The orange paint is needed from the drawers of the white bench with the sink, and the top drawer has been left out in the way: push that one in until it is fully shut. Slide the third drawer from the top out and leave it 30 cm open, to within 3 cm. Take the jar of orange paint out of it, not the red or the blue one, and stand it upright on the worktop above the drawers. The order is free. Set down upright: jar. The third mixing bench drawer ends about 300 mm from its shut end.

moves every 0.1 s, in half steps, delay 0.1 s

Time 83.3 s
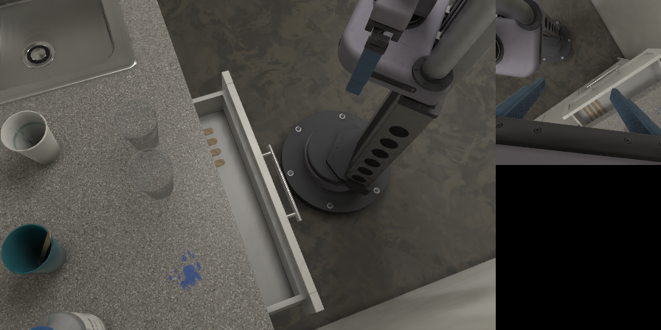C569 R553645353500600500456500410128e591593417

hold
R500506500
R500520500e500518500
R500536500e500536500
R500542500e500544500
R500538500e500542498
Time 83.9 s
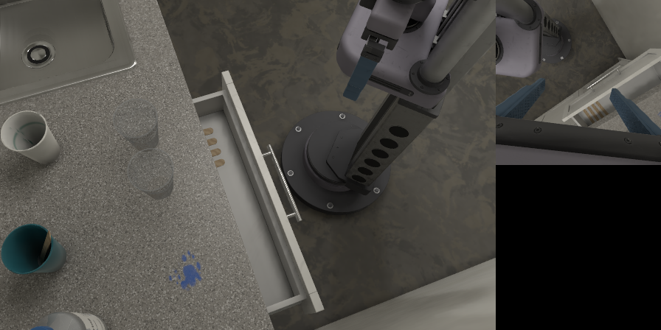C569 R553650353500600500456500410128e591597417

R500524500e500532498
R500510500
hold
hold
hold
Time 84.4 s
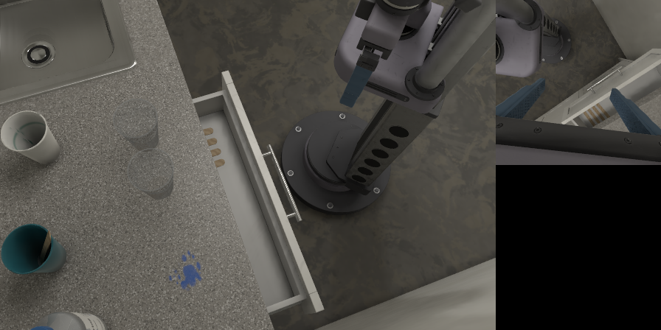C569 R553655353500600500456500410128e591603417

R496528496494508498460
R490558492488516496460
R485582487482522493460
R483598483478526493460
R481606483476528493460
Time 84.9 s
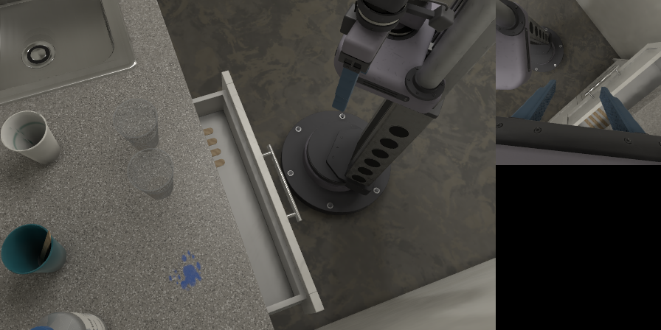C569 R550668351503599490445493417072e592603420

R481606483476528493478
R479604483476528493500
R479604481476528493500
R479604481474528493500
R479602481474528493500
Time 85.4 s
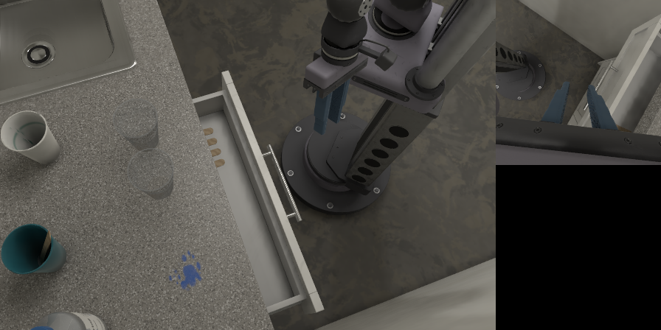C569 R545697346505594467424482437036e592603421

R479598483476526493500
R479590485478524493500
R483576487482522495500
R484568489486518495500
R484564489488514498500
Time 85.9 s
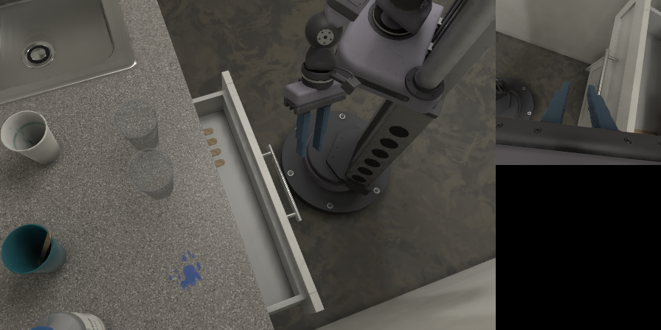C569 R540722343501586449411477460036e582605414

R482566489490512498500
R476568489494508500500
R470566489
R459542484498500502500
R447514480498500504500
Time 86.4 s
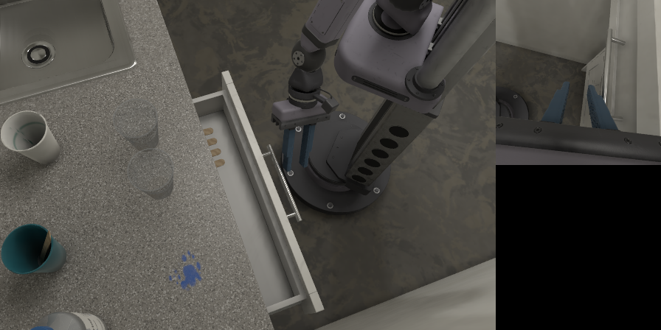C569 R533740340499583445408477468036e566612403

R435504477498500512500
R423504473495502522500
R415504470493502526500
R421504471495502526500
R423502473495502528500
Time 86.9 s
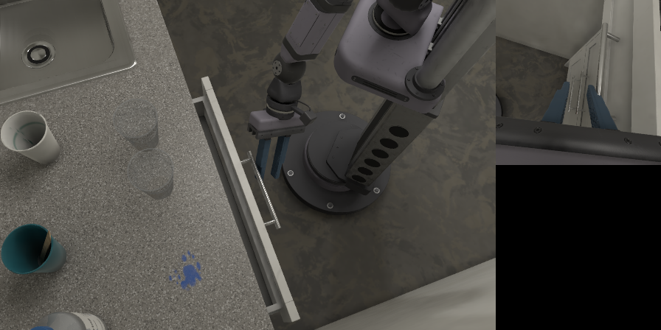C569 R515742334486580441413462470035e559618399

R425502473493502528500
R425502473493502526500
R431502475495502524500
R445502480497502520500
R463500486497502514500
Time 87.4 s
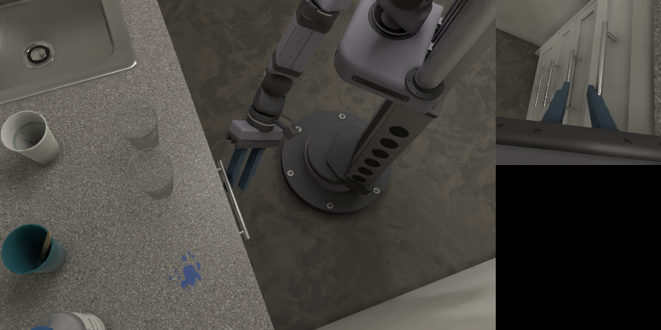C569 R496743328467572438423442473035e552625394

R482500493
R494500498500500502500
R500500500
hold
R504502502
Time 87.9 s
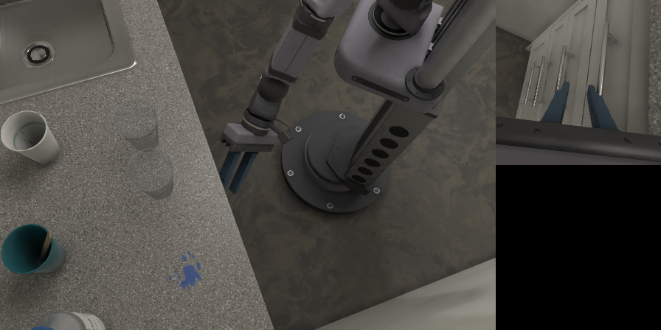C569 R492743326464569438426438474036e551627393

R520512507496496502500
R538528512492494502500
R543554518488492502500
R535574519486488503500
R515590519486488503500
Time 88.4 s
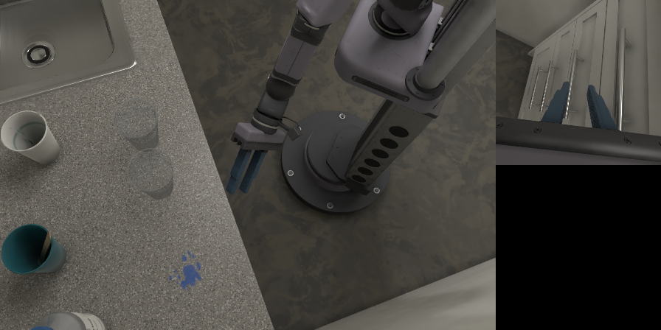C569 R500752329466565432428435475036e548631392

R495594514486490503500
R487596513486490503500
R483596515488490502500
R481596515488490502500
R484592511488490504500
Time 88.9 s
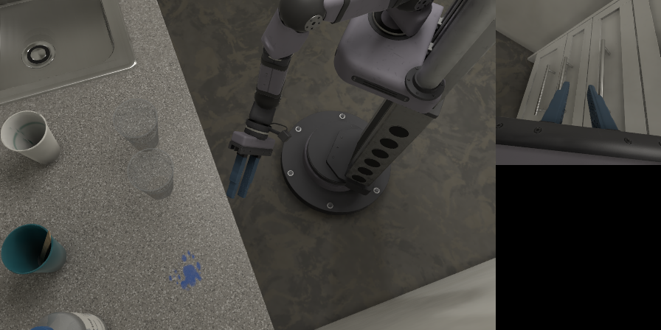C569 R498777333472554421433430476036e531659393

R482590501490492502500
R477582487494496502500
R473570473
R472556461500500500500
R476542457
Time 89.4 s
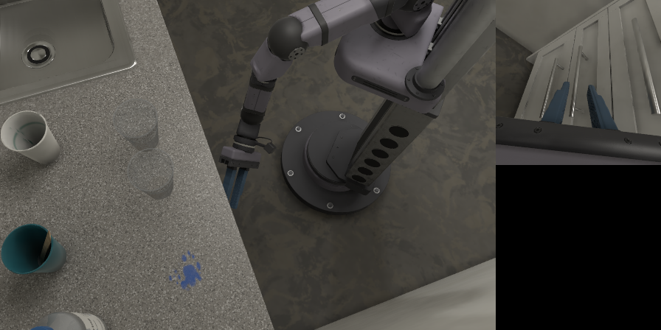C569 R493799330475548416435427478036e528688397

R482536459
R485526465
R489518472
R495508484
hold
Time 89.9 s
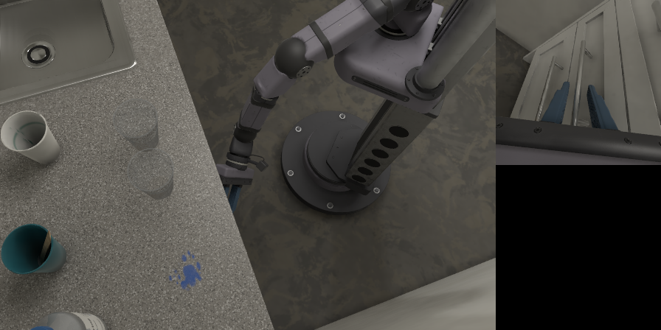C569 R489807321475548416435427478036e533701394

hold
hold
R498500500500500500465
hold
hold
hold
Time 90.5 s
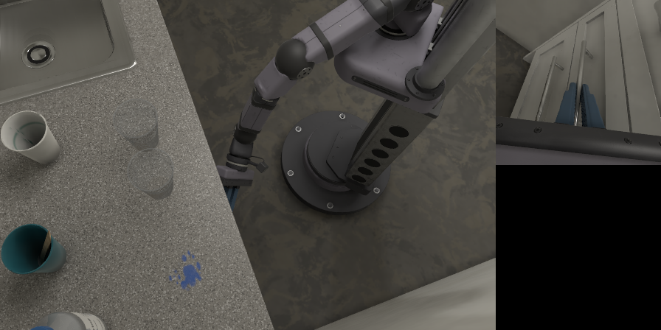C569 R489807320475548416435428477012e533702393

R506500502
R520500509
R545500516
R571500525
R593500534
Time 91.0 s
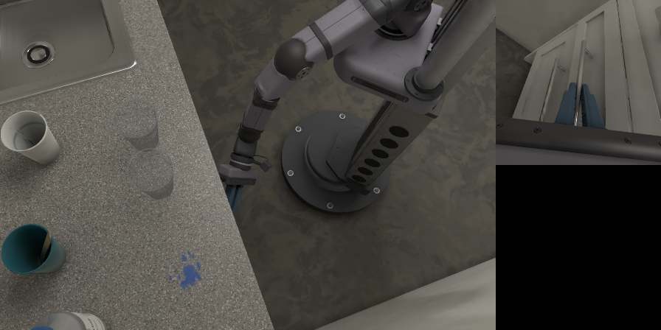C569 R493807322474548416435427478012e533700393

R597500534500498496500
R593500532500498492500
R593500532502498490500
R595502534502498490500
R595502532502500490500
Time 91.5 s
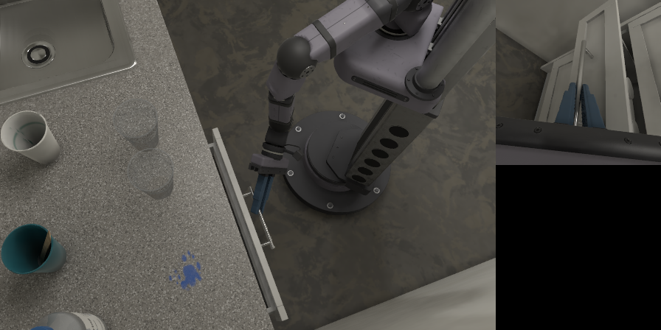C569 R518807331476551417432430477012e533694389

R595502532502500490500
R595502532502498488500
R593502532502498488500
R595502532502498488500
R591502530502500490500
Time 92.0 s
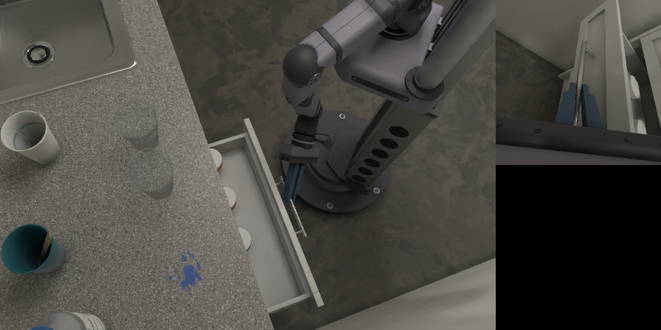C569 R542807339481555419427436475012e536694384

R583502527502500490500
R565502521500498492500
R547502514500498494500
R530502507
R514502503500500496500
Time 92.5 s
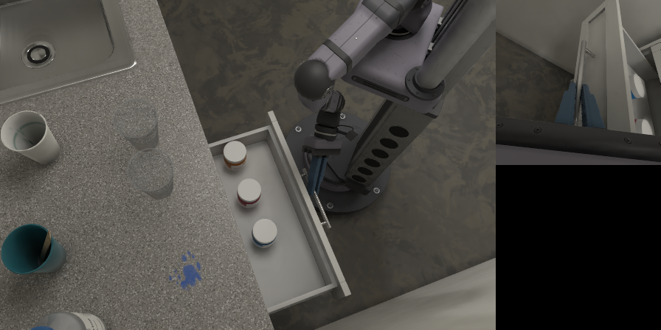C569 R559807345484557420424441473012e543699378

hold
R502502498
hold
R502502498498500500523
hold
hold
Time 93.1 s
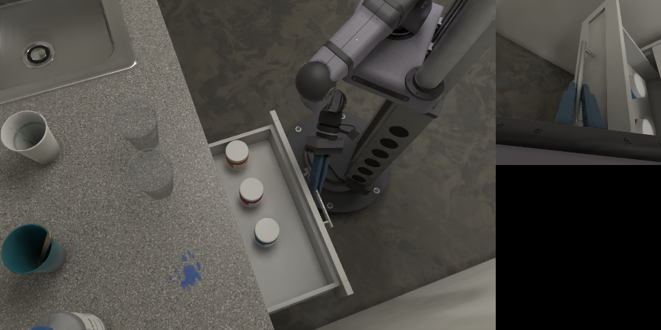C569 R560807346484557420423442473029e544699377

hold
R504490504496496498500
R513472515490492496500
R517452527486488491500
R517438537485486487500
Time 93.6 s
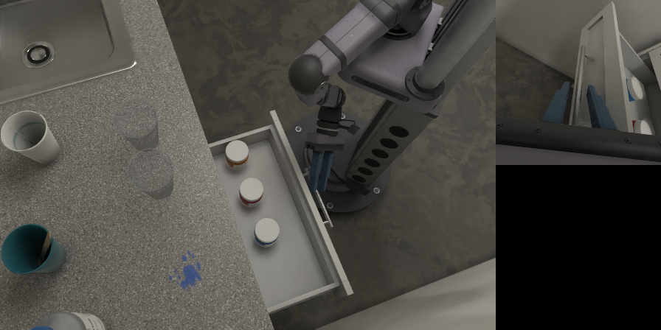C569 R562803348489554416423442473035e540699381

R500428542491486482500
R480422547499488476500
R460426550509490472500
R446434552515492473500
R432450549519496475500
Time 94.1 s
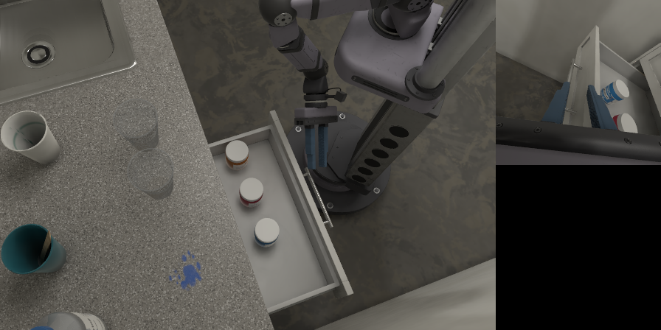C569 R558784359507553415416458467035e522680413

R418470543523502479500
R404488536527508483500
R399500532529512485500
R399508528529512487500
R403510526526512489500
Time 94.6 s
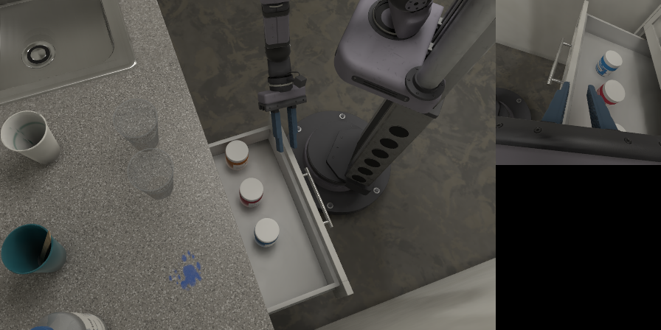C569 R534779370514569428408481465035e525654421

R407510526524512489500
R413508524524512489500
R421508523522512491500
R433506519520510493500
R453506514514506495500
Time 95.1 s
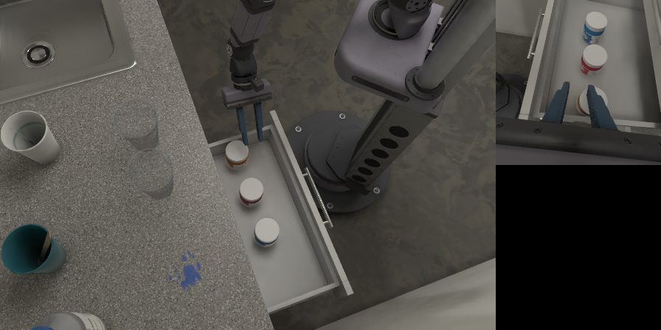C569 R510781377514581443404497472035e527650419

R478502505
R496500502502502500500
hold
hold
R488514494498496500540
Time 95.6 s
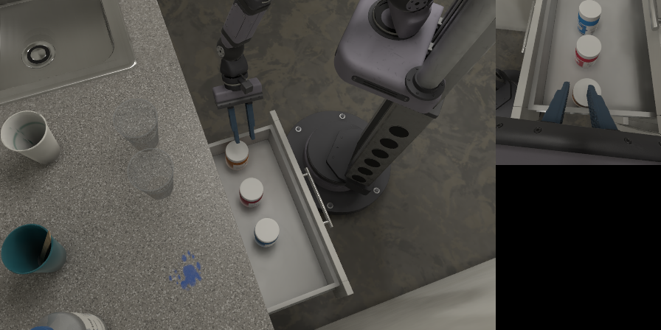C569 R506781378515584447404500474035e526651419

R474528489498492500540
R473532487500492500540
R476526489500492500528
R486516493
hold
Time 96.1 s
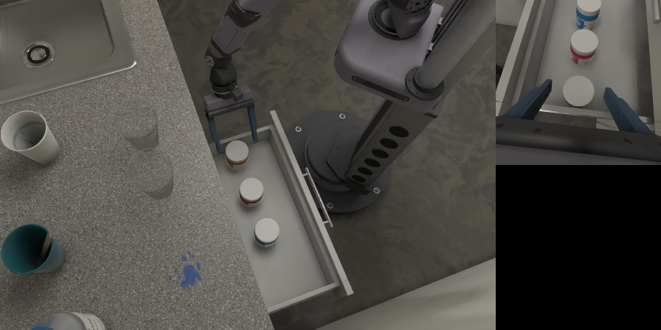C569 R500788376518583448405500467102e524660417

hold
hold
hold
hold
R500518496
R502536490
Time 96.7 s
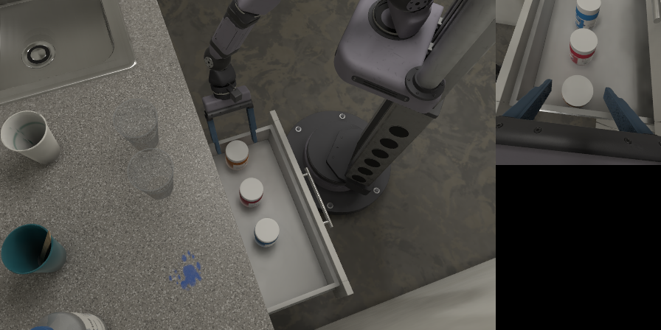C569 R500788376518583448405500468102e524661417

R505548486
R505550486
R505552486
R503550486
R502542488
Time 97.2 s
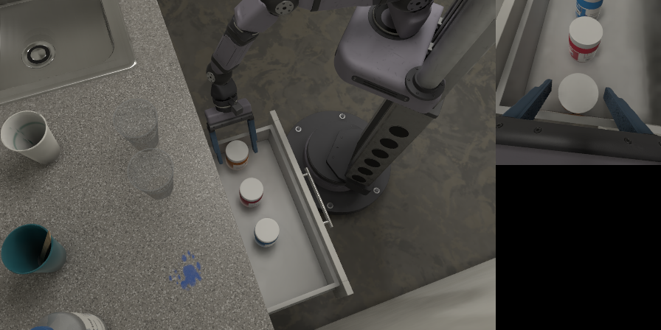C569 R501801372518583448405500467102e522672414

R502530492502500502500
R500516496
hold
hold
hold
R500500500500500500462
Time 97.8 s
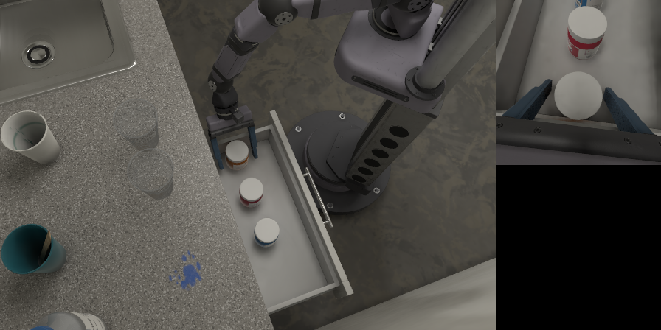C569 R501807371518584448405500467102e522678413

hold
hold
hold
hold
hold
R502488498500500500490
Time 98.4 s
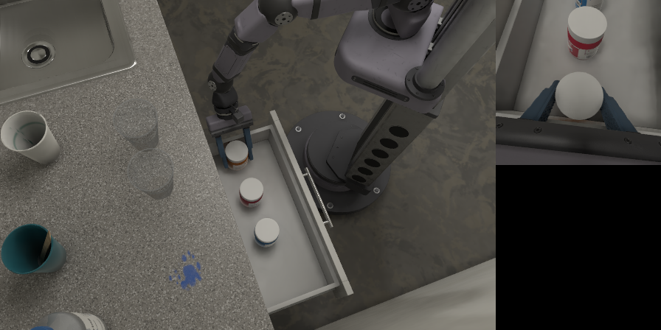C569 R501807371518584448405500467072e522678413

R502468494
R502442488
R507416482
R509400474498502500500
R511394468498504500500
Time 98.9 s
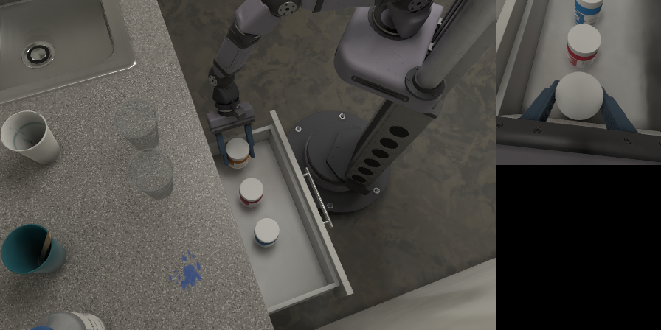C569 R502796368517584448405500468072e523667411

R512396460500510498500
R512402450500514498500
R514406445500518500500
R514408441498520500500
R515408439498522498500
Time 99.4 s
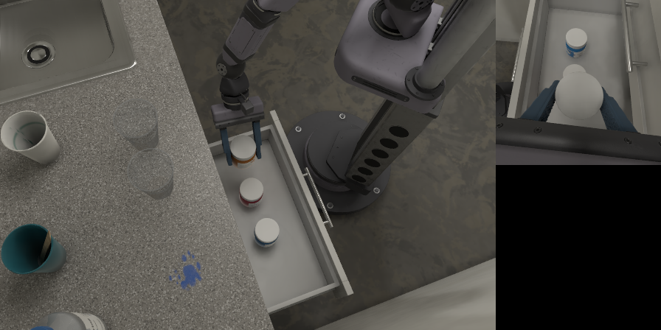C569 R505768357511584447402500478072e533642406

R515410439500522498500
R513410438500522500500
R512410440500522500500
R512408442498522500500
R512406442498520500500
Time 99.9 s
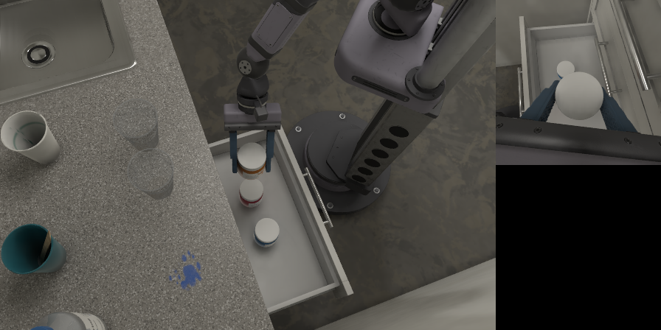C569 R508744340500584446400500500072e550623401

R512406444500518500500
R510406444500518498500
R510406446500518498500
R510410450500518500500
R506408448498518500500
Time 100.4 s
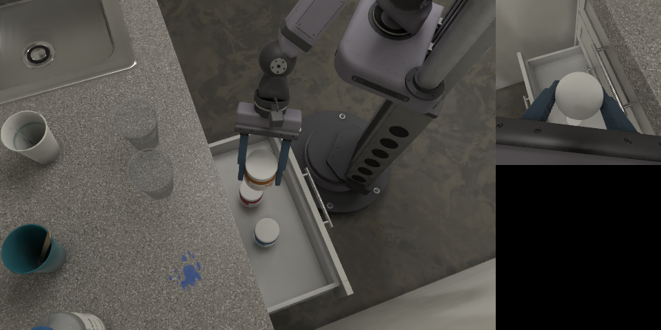C569 R512719324491584446401500517072e566613401

R500410444498516500500
R488412439500516500500
R475416435500518500500
R465424434500518498500
R455434434498516500500
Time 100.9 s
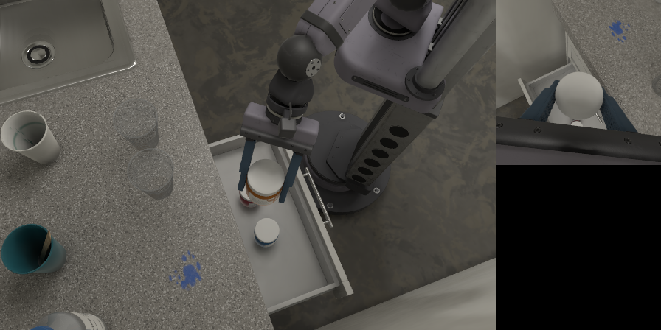C569 R510695309482584449405499532072e572611399

R452446442498514500500
R462460456498510500500
R475474473498506502500
R490486490
R498494498
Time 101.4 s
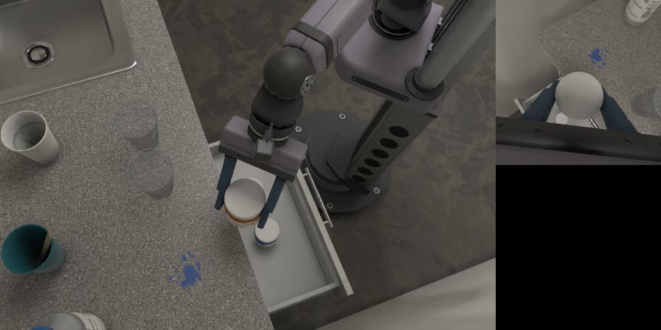C569 R500683295477584451409500542072e566619389

R500496500
hold
R490502496
R470508489
R449518480
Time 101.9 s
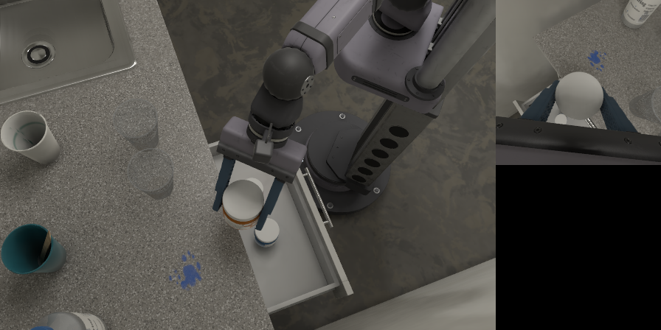C569 R499682295477584450409500542072e565620389

R433526471498500500500
R435534473
R449540478
R465536487
R480530493
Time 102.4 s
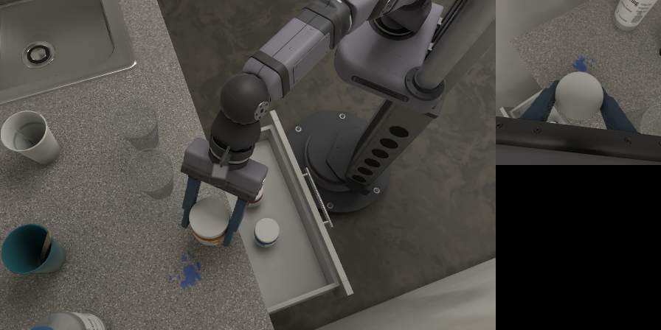C569 R484691289477584450409500542072e553637380

R490518496
hold
hold
hold
hold
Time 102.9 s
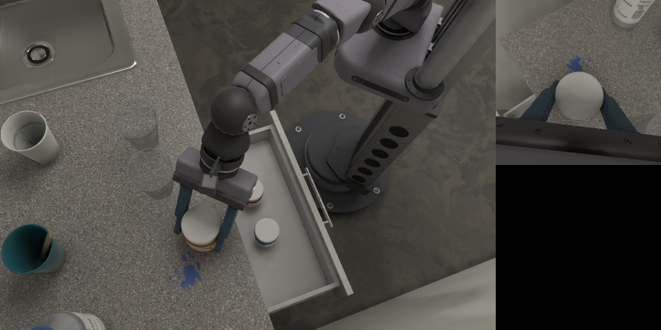C569 R481696288477583450409500542072e551641378

R500500500
R500504500
R500506500
R502506502
R502506502
R500506500
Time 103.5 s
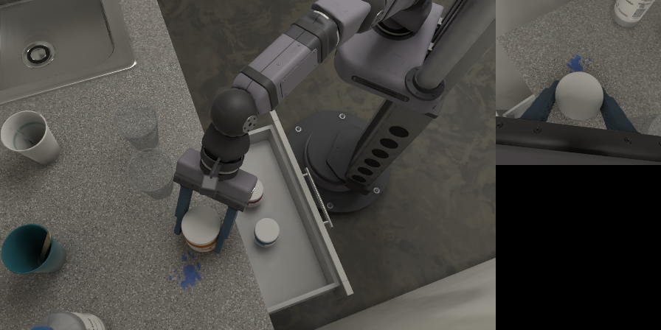C569 R481697288477583450409500542072e551641378

R500506500
R500498500
hold
hold
hold
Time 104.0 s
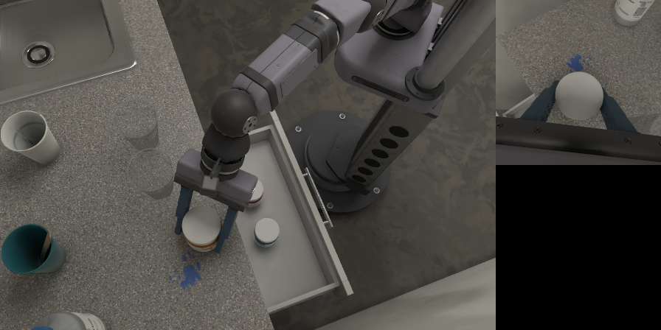C569 R481697288477583450409500542072e551641378

hold
hold
R500500500500500500521
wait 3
R502496502
R507474514
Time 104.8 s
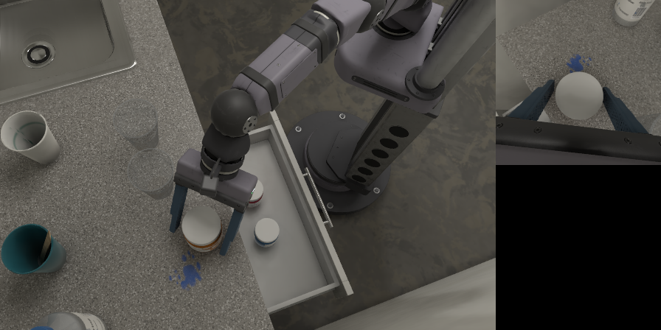C569 R481697288477583450409500542093e551641378

R513448527
R520428539
R530424545
R538422550
R542426552
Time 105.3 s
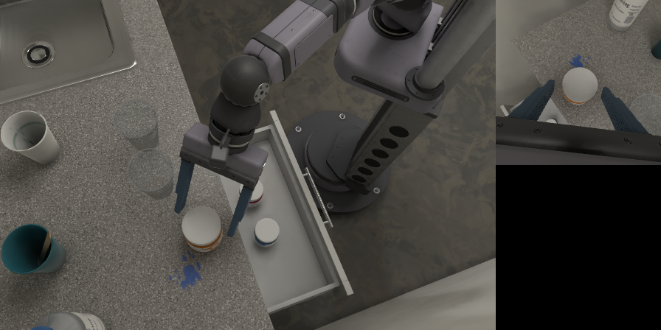C569 R485683295477583450409500542093e556628385

R538438548
R530456537
R517480519
hold
hold
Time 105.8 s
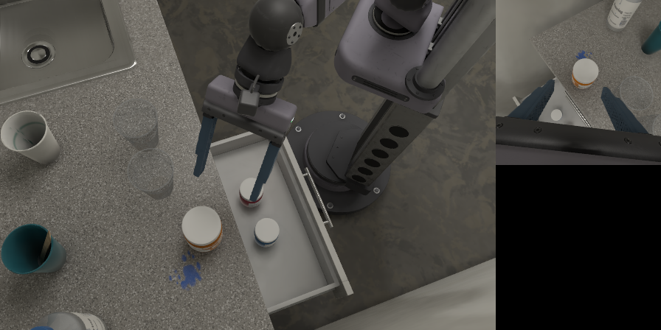C569 R494669306477583450409500542093e565616395

hold
R500498500
hold
hold
hold
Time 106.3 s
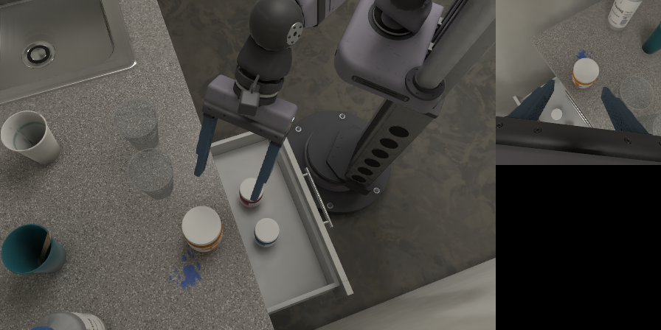C569 R494669305477583450409500542093e565616395

hold
hold
hold
hold
hold
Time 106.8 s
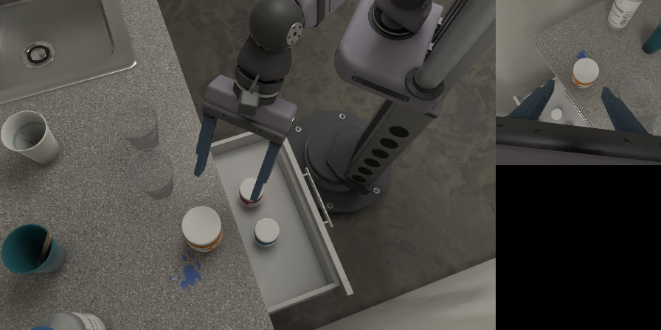C569 R494669305477583450409500542093e565616395

hold
hold
hold
hold
hold
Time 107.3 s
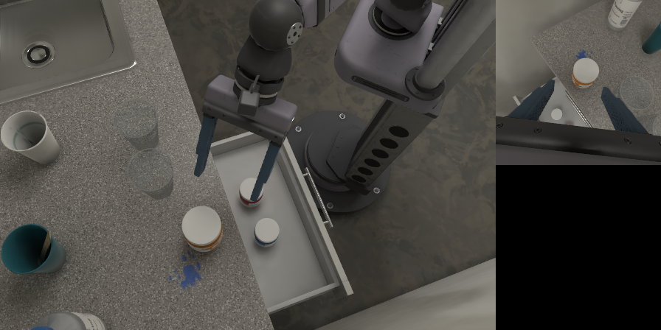C569 R494669305477583450409500542093e565616395

done
